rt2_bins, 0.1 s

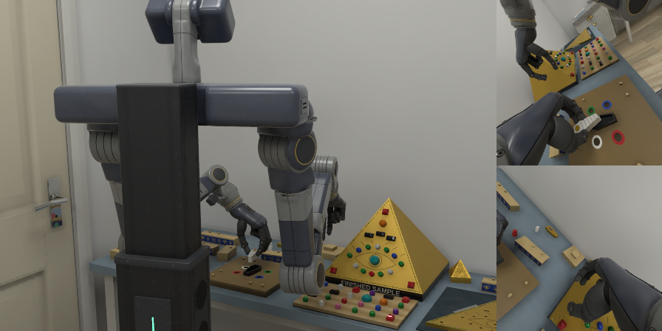R 442 -227 931, 0 0 -100, 100 0 0, 40, tips 15 19 125, 23 74 125, 7 74 125, -10 40 66, -21 39 60. L 409 -26 872, 1 -3 -100, -2 100 -3, 17, tips 15 -32 123, 23 -63 125, 6 -64 125, -10 -43 56, -22 -42 51. Base. Camera -1164 -520 1423, 94 30 -18, 30 -95 -2

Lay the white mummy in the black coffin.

0 128 128 128 128 128 128 149 128 128 128 128 128 128 128 128 128 128 128 128 128 128 128 123 127 126 128 128 114 249 128 128 128 128 128 128 128 128 128 128 128 128 128 128 128 128 128 128
